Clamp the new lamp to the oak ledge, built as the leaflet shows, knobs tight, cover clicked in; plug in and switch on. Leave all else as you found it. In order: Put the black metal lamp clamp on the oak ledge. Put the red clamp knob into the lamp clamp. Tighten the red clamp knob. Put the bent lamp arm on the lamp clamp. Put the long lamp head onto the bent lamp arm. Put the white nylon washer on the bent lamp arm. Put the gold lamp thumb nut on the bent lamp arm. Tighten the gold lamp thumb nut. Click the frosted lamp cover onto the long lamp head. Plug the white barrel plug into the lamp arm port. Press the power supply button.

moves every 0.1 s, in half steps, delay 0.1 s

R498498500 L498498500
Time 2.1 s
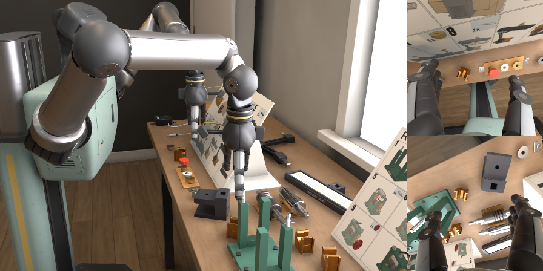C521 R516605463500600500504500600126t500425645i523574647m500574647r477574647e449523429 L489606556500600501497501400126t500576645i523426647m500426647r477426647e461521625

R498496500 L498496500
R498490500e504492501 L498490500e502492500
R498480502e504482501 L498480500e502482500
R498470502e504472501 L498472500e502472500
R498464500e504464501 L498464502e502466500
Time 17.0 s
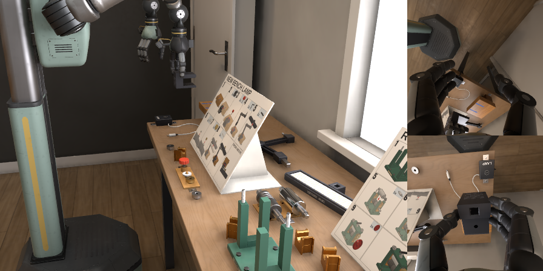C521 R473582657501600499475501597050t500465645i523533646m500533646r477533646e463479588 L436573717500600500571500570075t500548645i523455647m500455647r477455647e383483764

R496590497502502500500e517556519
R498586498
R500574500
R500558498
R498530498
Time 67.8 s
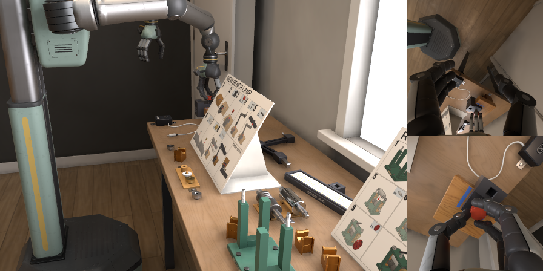C521 R504607661500600500424500565025t500484643i523503641m500527647r477503641e469511601 L436573717500600500571500570075t500548645i523455647m500455647r477455647e383483764

R494502501500554498500e497494506
R494502501500556500500i500499500m500471490
R495502503500556500500e499504506
R495502503500556500500
R495502503500554500500e496502512
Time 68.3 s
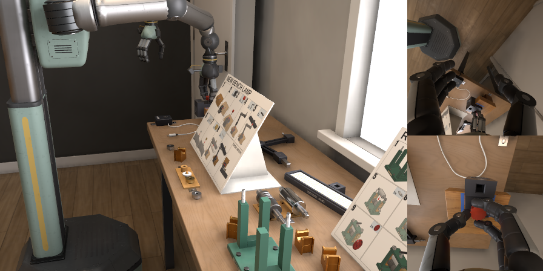C521 R503607661500600500466500594025t500484643i523503641m500526647r477503641e469511600 L436573717500600500571500570075t500548645i523455647m500455647r477455647e383483764

R495502503500556500500e497496510
R495502503500550498500
R497502504500534498500
R497502504500522500500
R499502504500520500500e496502512
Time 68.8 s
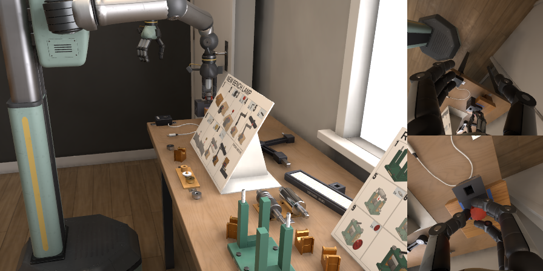C521 R502607661500600500509500600025t500484644i523502641m500526647r477503641e469511599 L436573717500600500571500570075t500548645i523455647m500455647r477455647e383483764

R499502504500520500500
R499502504500520500500e496498512
R499502504500520500500
R499502504498520500500
R499502504500520500500
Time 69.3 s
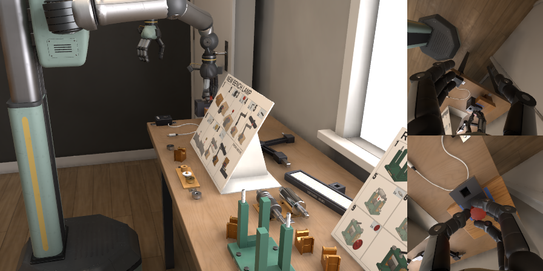C521 R502607661500600500526500596025t500484644i523502641m500526647r477503641e469510600 L436573717500600500571500570075t500548645i523455647m500455647r477455647e383483764

R499502504500520498500
R499502504500520500500
R499502504500520500500
R499502504500520500500
R499502504500520500500e496500512
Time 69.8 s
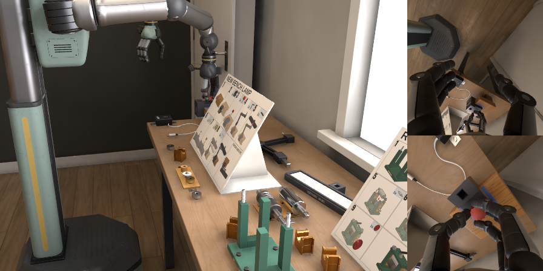C521 R502607661500600500542500591025t500484644i523502641m500526647r477503641e469511600 L436573717500600500571500570075t500548645i523455647m500455647r477455647e383483764

R499502504500520500500t500522490
R499502504500520500500e497494510
R499502504500522500500
R499502504498522500500
R500502502500520500500
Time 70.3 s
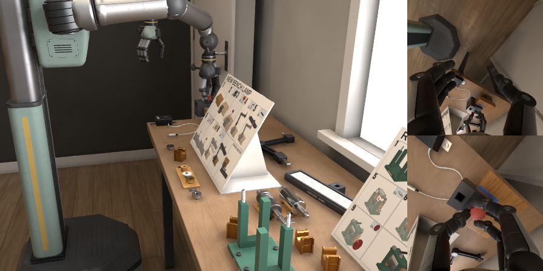C521 R502607661500600500557500582025t500484644i523502641m500526647r477503641e469510600 L436573717500600500571500570075t500548645i523455647m500455647r477455647e383483764

R500502502500520500500
R500502502500520500500
R500502502500520498500e497502510
R500502502500522500500
R500502502500522500500e496500512
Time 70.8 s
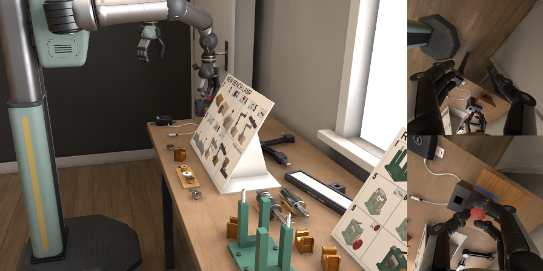C521 R501607661500600500570500571025t500483644i523502641m500526647r477503641e469511600 L436573717500600500571500570075t500548645i523455647m500455647r477455647e383483764

R499502504500520500500
R499502504500520500500
R499502504502520500500
R499502504502520500500
R499502504500520500500
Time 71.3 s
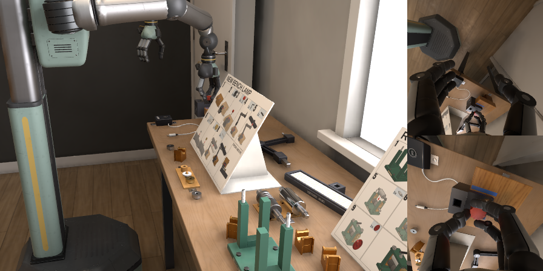C521 R501607661500600500582501558025t500484644i523501640m500526647r477503641e469511600 L436573717500600500571500570075t500548645i523455647m500455647r477455647e383483764

R499502504500522500500
R499502504500528500500
R499502506500542500500t500522490i500503501m500471489e499504508
R499502506500554498500
R501500506500558498500i500506503m500470489
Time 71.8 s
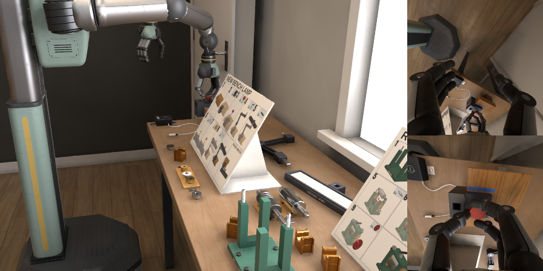C521 R501607661499600499593501536025t500484644i523499639m500526647r477503641e469512600 L436573717500600500571500570075t500548645i523455647m500455647r477455647e383483764

R501500496500484502500
Ri500502502m500471489
hold
Ri500499500
hold
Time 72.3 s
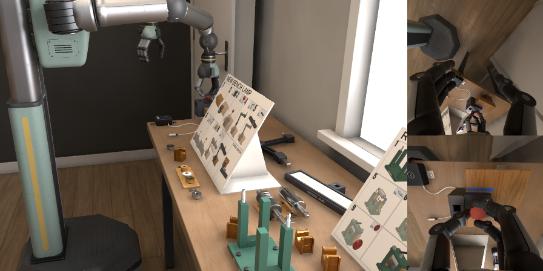C521 R501607662499600499594501533025t500484644i523503641m500526647r477503641e469512600 L436573717500600500571500570075t500548645i523455647m500455647r477455647e383483764

R498500498500502500500
R498500500500514500500
R498500500500524500500
R498500500500528500500
R500500500500528500500
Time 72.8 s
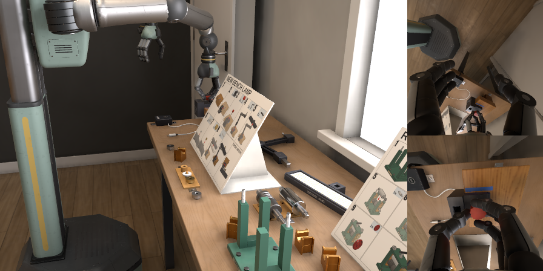C521 R501607662499600499597501523025t500484644i523501641m500526647r477503641e469513600 L436573717500600500571500570075t500548645i523455647m500455647r477455647e383483764

R500500500500530500500
R500500500500526500500i500503501
hold
R498498498500494500500
hold
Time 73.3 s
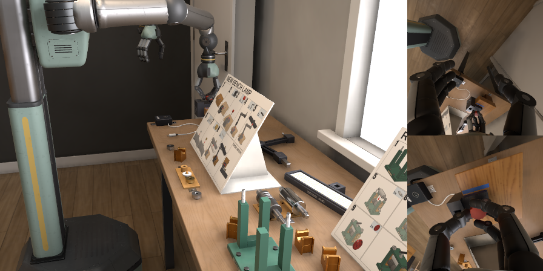C521 R501607662499600499600501503025t500484644i523499640m500526647r477503641e469515600 L436573717500600500571500570075t500548645i523455647m500455647r477455647e383483764

Rt500521491m500469488
hold
hold
Rt500513495i500502501m500481494 L541506468490506497500t500498500i500502500m500502500r500502500
R500498498t500502499i500501500m500496499e499494506 L582512437481510493500t500494500i500506500m500506500r500506500
R500492498t500499500m500499500r500501500e497482508 L600506426481514493500t500491500i500509500m500509500r500509500
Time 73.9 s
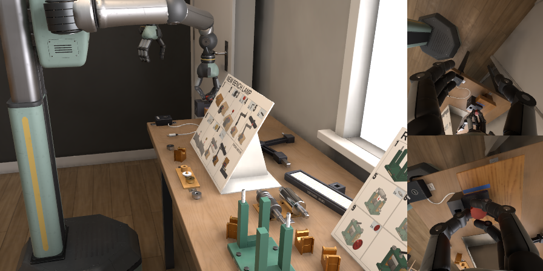C521 R501607662499600499600501507025t500485644i523501640m500527647r477503641e469514600 L439574715501600497572502569075t500548645i523455647m500455647r477455647e386483763

R501482496m500501500 L600496426483518493500t500489500i500505500m500505500r500505500
R503466494502498498500t500500499i500502500r500502500 L596484427485520494500t500496500i500505500m500505500r500505500
R505454493505490497500t500502499i500501500m500499500r500501500 L594472425487520492500t500496500i500505500m500505500r500505500
R516456488507472493500t500498499i500505501m500502500r500505501 L594464423489520492500t500497499i500503499m500503499r500503499e570484436
R529464480510452489500t500493501i500516505m500505500r500514504 L592464425491522493500t500487498i500507499m500507499r500507499
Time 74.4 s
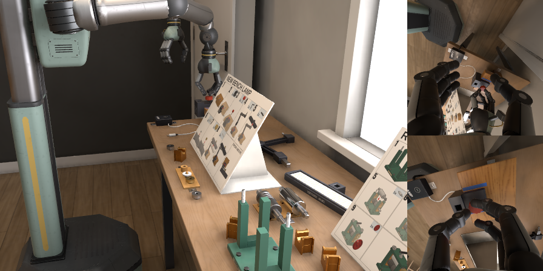C521 R502601662500600500599500510028t500483644i523502640m500528647r477504641e469509598 L467572695503598481583508556057t500539645i523463647m500463647r477463647e406482752

R541468470510432485500t500489501i500522506m500508500r500519505 L592462425493522491500t500498500i500501500m500501500r500501500
R544472460509418483500t500487501i500523505m500510500r500520504e504464444 L590462422491522491500
R543472456505410481500t500486500i500519502m500511499r500518502e500460445 L588462422491522491500
R537466453501406480500t500487500i500516501m500512499r500516501e498462447 L586464422492522489500
R531462452497404479500t500487500i500514501m500512500r500514501e493458452 L586464422492520489500
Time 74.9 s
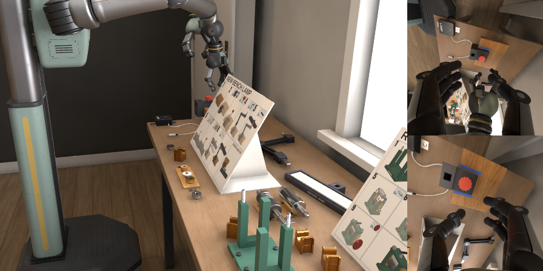C521 R513592654510599511571485568050t500470645i523527646m500538647r477527646e471499583 L492562675505596473593506536050t500534645i523466647m500466647r477466647e423479731

R527460452493404479500t500487500i500514500m500512500r500513500 L580466427492518489500
R517458452493402477500t500490500i500510500r500510500 L553478459494510489500r500518499
R512452457494402475500m500504500 L518492489r500527499
R514452449491402476500m500500499 Lr500508500
R508454445491402480500m500498500e483470451 L495498503r500501500
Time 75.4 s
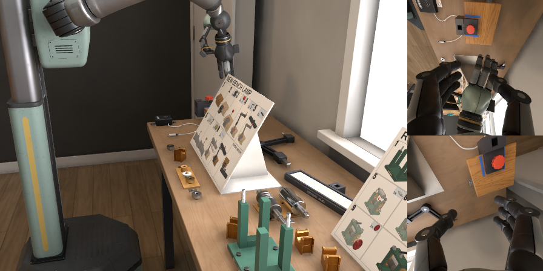C521 R522582640516597518486484598080t500455645i523544647m500553647r477544647e467487569 L509555659507594467597500523051t500535645i523466647m500466647r477466646e431479714

R504456436490402482500m500497500e486484443 Lr500497501
R498458431490404484500m500497500e486494441 L498500500r500498500
R495456428490402486500m500497500e483488451
R492454430490404488500m500497500e478474468 Lr500499500
R492452432489404492500m500497500e477460493
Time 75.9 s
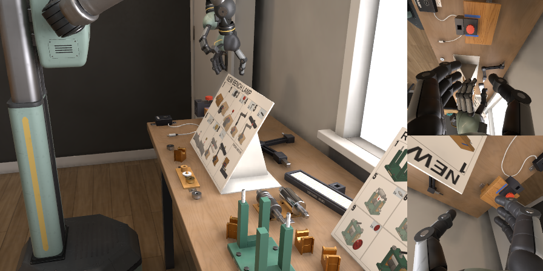C521 R522570622512597523412499547078t500454645i523545647m500549647r477545647e462481553 L509555660508594467597500523051t500535645i523466647m500466647r477467647e431479715

R496450435486406496500m500497500
R502450436484408502500
R505454436483416506500
R504470460489450504500
hold
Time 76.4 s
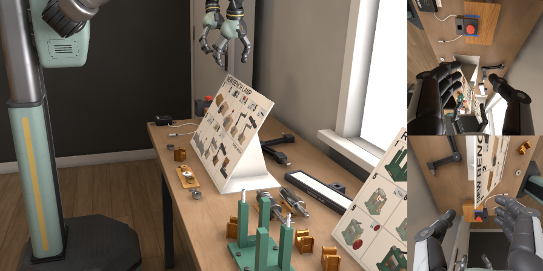C521 R522557603495599515407501463075t500454645i523545647m500546647r477545647e456469558 L509555660508594467597500523051t500535645i523466647m500466647r477466647e431479715

R496498497498498500500
hold
hold
hold
R497500506
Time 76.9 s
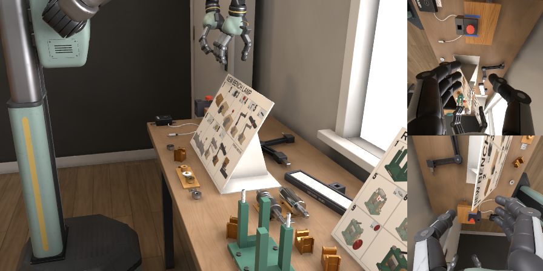C521 R522556601493599512410499456075t500454645i523545647m500546647r477545647e456467560 L509555660508594467597500523051t500535645i523466647m500466647r477466647e431479715

R497500506 L495500503
hold
R495498503
hold
hold
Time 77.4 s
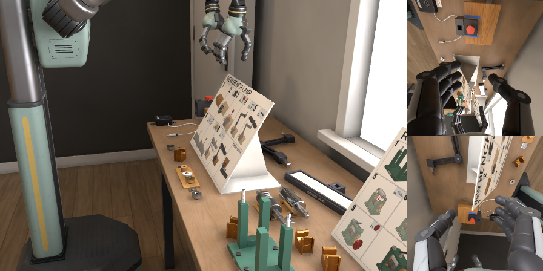C521 R522556602493599512410499456075t500454645i523545647m500546647r477545647e456468560 L509555660508594467597500523051t500535645i523466647m500466647r477466647e431479715

R498498500 B500499500
L498498502 B502494500
B504486500
B507477500
B509468500
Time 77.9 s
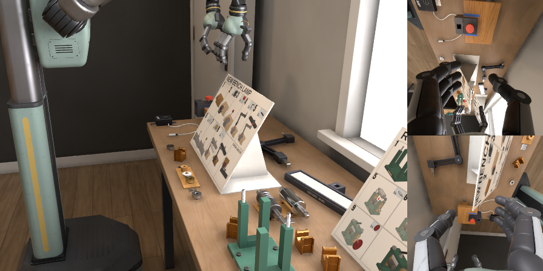C521 R523555601494599512410499456075t500454645i523545647m500546647r477545647e457468558 L510555659509594466597500524051t500535645i523466647m500466647r477466647e432479713

B511460500
B513453500
B515447500
B516443500
B518439500
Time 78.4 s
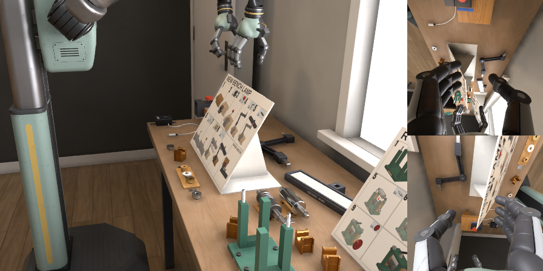C521 R535556579493599512410499456075t500454645i523545647m500546647r477545647e469468537 L522555637508594466597500523051t500535645i523466647m500466647r477466647e444479692

B518436500
B518434500
B518435500
B519436499
B518438499
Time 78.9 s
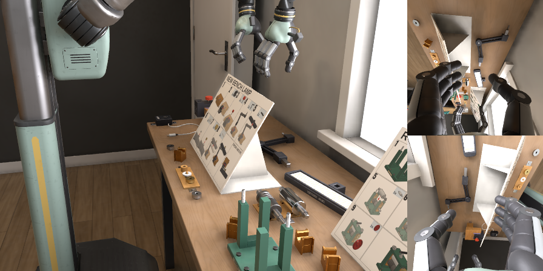C521 R554556547493599512410499456075t500454645i523545647m500546647r477545647e487468506 L540555605508594467597500523051t500535645i523466647m500466647r477466647e462479661

B516442500
L495498505500500500500 B515446500
B514452500
B512459500
B510466500
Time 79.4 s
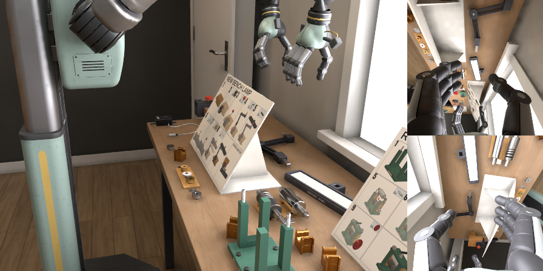C521 R570556519493599512410499456075t500454645i523545647m500546647r477545647e503467477 L556555577508594467597500523051t500535645i523466647m500466647r477466647e478479633

B507474500
B505483500
B502492500
hold
hold
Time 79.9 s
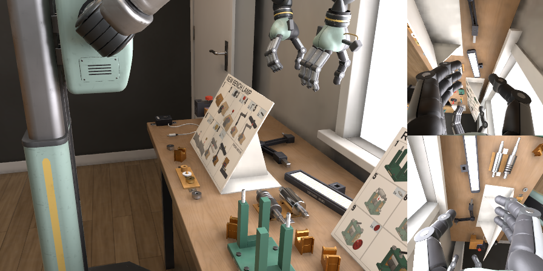C521 R576556508493599512410499456075t500454645i523545647m500546647r477545647e509467466 L563555566508594467597500523051t500535645i523466647m500466647r477466647e485479622

hold
hold
hold
hold
hold
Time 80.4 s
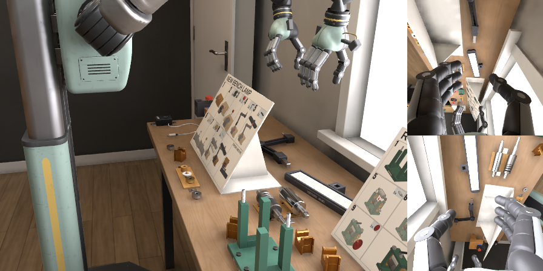C521 R576556508493599512410499456075t500454645i523545647m500546647r477545647e509468466 L562555566508594467597500523051t500535645i523466647m500466647r477466647e485479621

hold
L496498501
hold
R498530502e519528497 L496526499
R498572502e535560483 L496562499
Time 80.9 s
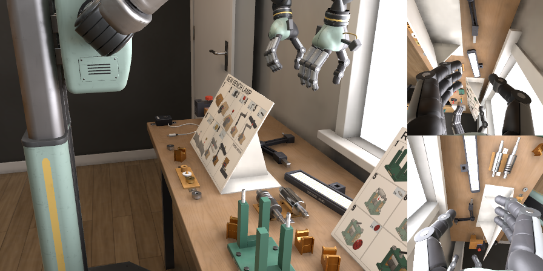C521 R576556508493599512410499456075t500454645i523545647m500546647r477545647e509468466 L562555566508594467597500523051t500535645i523466647m500466647r477466647e485479621

R498598500e542580478 L498584502
R500600502500498500500e539586480 L496588499
R498598502e535588483 L494586499
R496598501e528582490 L492584499
R494598501e522572499 L492586499
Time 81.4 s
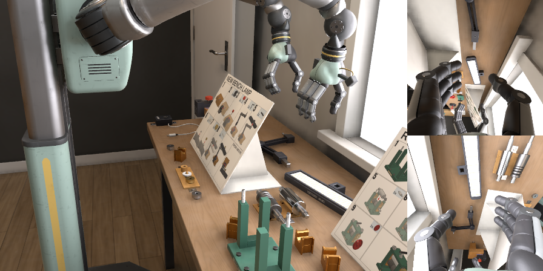C521 R576580509493599512410499455075t500454645i523545647m500546647r477545647e519487460 L562576566508594467597500523051t500535645i523466647m500466647r477466647e489490624

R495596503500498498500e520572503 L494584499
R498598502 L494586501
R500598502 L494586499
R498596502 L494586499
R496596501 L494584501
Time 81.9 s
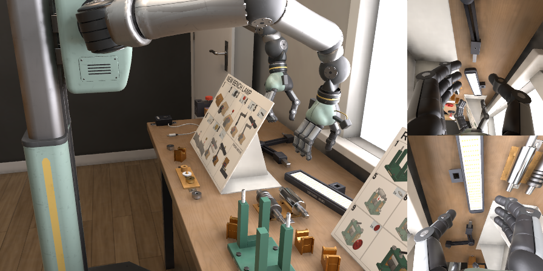C521 R576608509493599512411499455075t500454645i523545647m500546647r477545647e524506460 L561601565508594466597500523051t500535645i523466647m500466647r477466647e492504624

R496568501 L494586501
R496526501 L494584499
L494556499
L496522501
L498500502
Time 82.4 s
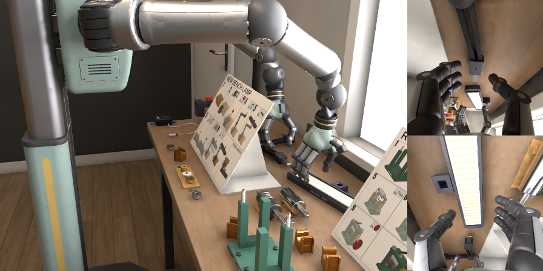C521 R576623509493599512411500455075t500454645i523545647m500546647r477545647e525514462 L560622565508594466597500523051t500535645i523466647m500466647r477466647e494518621

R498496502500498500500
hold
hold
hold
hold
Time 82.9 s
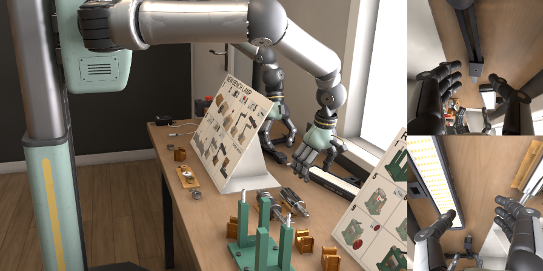C521 R576622509493599512411500454075t500454645i523545647m500546647r477545647e525514463 L560623565508594466597500523051t500535645i523466647m500466647r477466647e494518621

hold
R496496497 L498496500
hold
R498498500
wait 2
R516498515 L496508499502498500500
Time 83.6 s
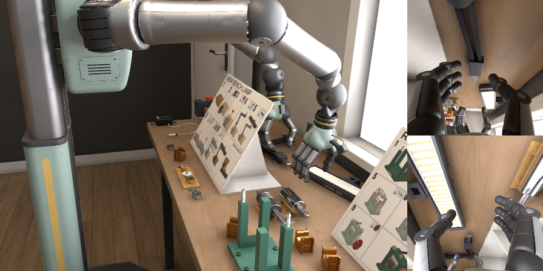C521 R576622509493599512411500454075t500454645i523545647m500546647r477545647e525514462 L560622565508594466597500523051t500535645i523466647m500466647r477466647e494518621

R534498527500498500500 L496518499
R542498532 L498526502
R542498532500498498500 L500528502t500498500i500502500m500502500r500502500
R542498530500496498500 L498526500t500494500i500505500m500505500r500505500
R538498530 L496522499t500491500i500509500m500509500r500509500
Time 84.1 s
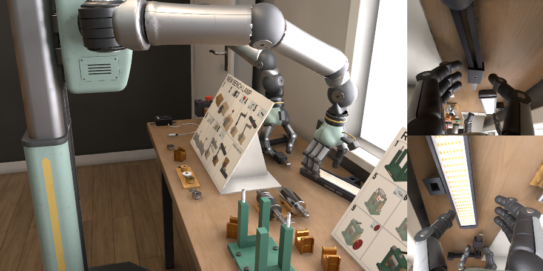C521 R586623516493599512412500452075t500454645i523545647m500546647r477545647e527517476 L561629564508594467597500524050t500535645i523467647m500467647r477467647e495522619

R521496519 L498510502t500489500i500511500m500511500r500511500
L496502501t500488500i500512500m500512500r500512500
Lt500496499i500502500m500502500r500502500
Lt500488496i500505498m500505498r500505498
Lt500478490i500509496m500510496r500510496
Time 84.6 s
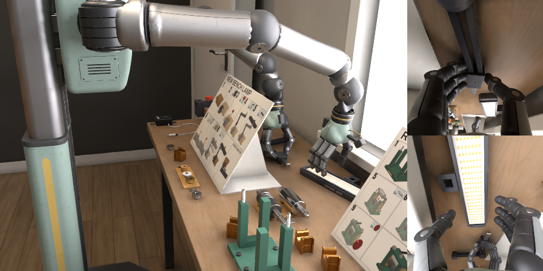C521 R591622519493599512413500451075t500454645i523545647m500546647r477545647e526522487 L560631564508594467597500524030t500525645i523478647m500477647r477477647e495524618

Lt500472487i500514496m500514495r500515495
hold
Lt500473488i500514496m500515495r500516495
hold
hold
Lt500478491i500511497m500512496r500513496
Lt500481493i500509498m500510497r500511497
R494498499
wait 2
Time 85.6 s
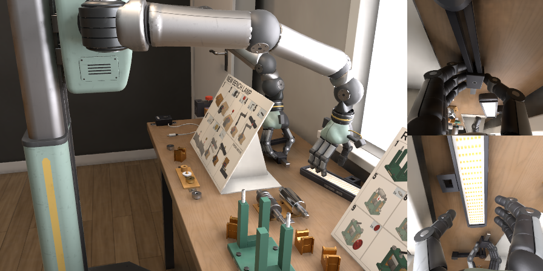C521 R591622519493599512413500451075t500454645i523545647m500546647r477545647e526521487 L560631564508594467597500524027t500523644i523479646m500478646r477478646e495524618

hold
R496512499
R496528499
R494538499
R494536501i500498500m500498500r500499500
R494532501t500504500i500495500m500495500r500495500
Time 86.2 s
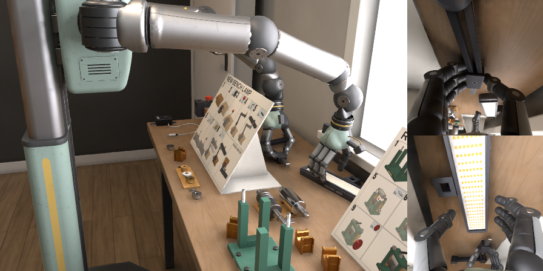C521 R591628519493599512413500451075t500454645i523545647m500546647r477545647e526526489 L560631564508594467597500524027t500523644i523479646m500478646r477478646e495524618

R494524499t500507500i500491500m500492500r500492500
R494512499t500510500i500489500m500489500r500489500
Rt500510500i500495500m500495500r500495500
Rt500504500i500495500m500495500r500495500
Rt500505499i500498500m500497500r500497499
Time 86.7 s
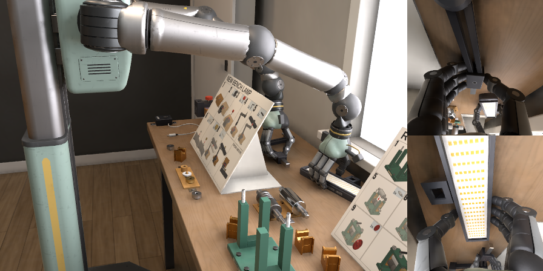C521 R591633519493599512413500451059t500460645i523537647m500537647r477537647e525530492 L560631564508594467597500524027t500523644i523479646m500478646r477478646e495524618

Rt500516497i500491499m500491499r500491499
Rt500528492i500485497m500485497r500485497
Rt500531491i500483497m500483497r500483497
Rt500531490i500483497m500482496r500482496
R496496501t500531491 L498496500
R496478499t500530491 L498478500
R496456499 L498456500
R496442499 L498444502t500480492i500510497m500511497r500512496
R492444499 L498446502i500511496e500466502
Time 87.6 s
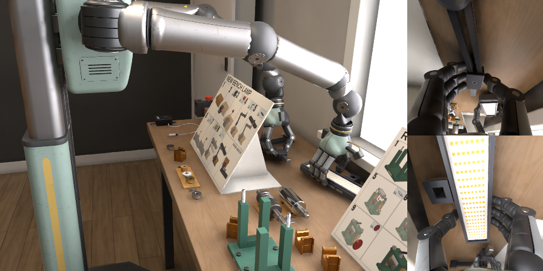C521 R591630519493599512413500451056t500462645i523536646m500536646r477536646e526527489 L561627564508594467597500524027t500523644i523478647m500478646r477478646e495521620

R494462499 L498464502e503476496
Lt500477490i500512495m500513496r500513496
L498496500500500500500t500474489i500514495m500514496r500514496
Lt500473488m500515495r500515496
R496488499t500529492m500483497r500483497 L496490501i500514495
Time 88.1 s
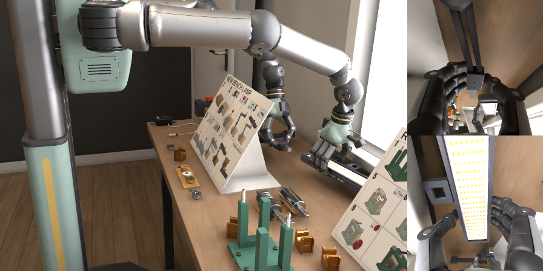C521 R591622519493599513413500451056t500462645i523536646m500536646r477536646e526521487 L561620564508594467597500524026t500523644i523479646m500479646r477479646e494516621

R494458499 L496460501
R494428497 L498428500
R494412497 L498410500
R490412497500498498500 L494412501
R489410490505498497500 L498412502
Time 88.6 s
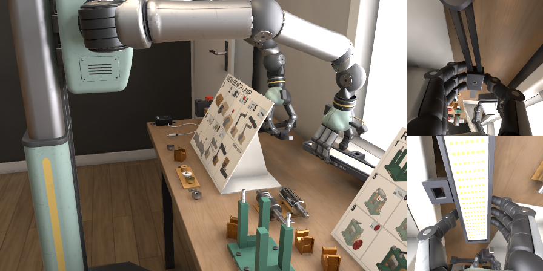C521 R591610519493599513413500452056t500462645i523536646m500536646r477536646e527513483 L561607564508594466597500524026t500523644i523479646m500479646r477479646e493508624

R485408482511498496500 L498412500504502499500
R474406470519498493500 L494412499511508496500
R461402460526498490500 L488412500518512490500e487428480
R452402454531500484500 L482412499527520484500
R444402455533500483500 L480414501538528477500
